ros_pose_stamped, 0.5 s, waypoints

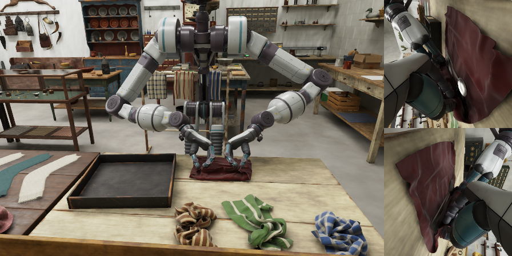R 581 31 839, 82 0 -57, 0 100 0, 7, tips 22 47 151, 30 74 154, 6 75 153. L 582 194 851, 83 1 -55, 0 100 1, 4, tips 22 -45 152, 30 -69 155, 6 -70 154. Base. Camera 1575 115 1402, -93 -11 -36, -11 99 -2
right_pose: {position: {x: 0.5807, y: 0.0311, z: 0.8392}, orientation: {x: -0.002, y: 0.885, z: -0.001, w: 0.466}}
right_gripper: {position: 0.0074}
right_thumb: {thumb_x: 0.0221, thumb_y: 0.0465, thumb_z: 0.1512}
right_index: {index_x: 0.0295, index_y: 0.0735, index_z: 0.1537}
right_middle: {middle_x: 0.0059, middle_y: 0.0752, middle_z: 0.1535}
left_pose: {position: {x: 0.5818, y: 0.1944, z: 0.8511}, orientation: {x: 0.001, y: 0.881, z: 0.004, w: 0.472}}
left_gripper: {position: 0.0044}
left_thumb: {thumb_x: 0.0217, thumb_y: -0.0451, thumb_z: 0.1522}
left_index: {index_x: 0.0297, index_y: -0.0693, index_z: 0.1550}
left_middle: {middle_x: 0.0059, middle_y: -0.0704, middle_z: 0.1539}
base: {forward: 0.0000, left: 0.0000, turn_left: 0.000}

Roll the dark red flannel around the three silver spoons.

right_pose: {position: {x: 0.5806, y: 0.0236, z: 0.8391}, orientation: {x: -0.002, y: 0.885, z: -0.001, w: 0.466}}
right_gripper: {position: 0.0404}
right_thumb: {thumb_x: 0.0211, thumb_y: 0.0265, thumb_z: 0.1532}
right_index: {index_x: 0.0297, index_y: 0.0884, index_z: 0.1547}
right_middle: {middle_x: 0.0059, middle_y: 0.0882, middle_z: 0.1545}
left_pose: {position: {x: 0.5820, y: 0.2013, z: 0.8511}, orientation: {x: 0.001, y: 0.881, z: 0.004, w: 0.472}}
left_gripper: {position: 0.0409}
left_thumb: {thumb_x: 0.0215, thumb_y: -0.0272, thumb_z: 0.1530}
left_index: {index_x: 0.0297, index_y: -0.0883, index_z: 0.1550}
left_middle: {middle_x: 0.0059, middle_y: -0.0888, middle_z: 0.1545}
base: {forward: 0.0000, left: 0.0001, turn_left: 0.000}
